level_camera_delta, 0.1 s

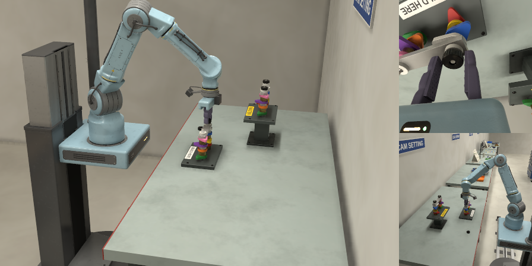R 51 642 1778, 0 100 0, 32 0 95, 34. Base. Camera 783, 1 37 93, 100 -2 0

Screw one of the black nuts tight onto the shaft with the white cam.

R493501500500444500500
